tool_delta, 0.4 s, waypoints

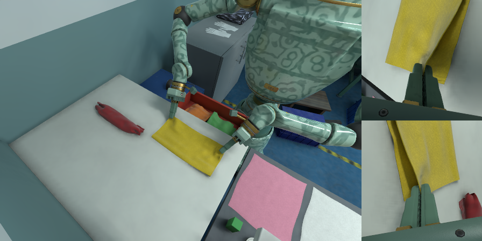R -18 596 482, -20 70 -69, -41 -70 -59, 2. L 194 593 307, -65 67 -36, 41 70 58, 2. Base. Camera 1405, 3 79 61, 100 -4 0

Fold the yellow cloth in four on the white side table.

R500499501500500500501 L500501501500500500501 B500500500
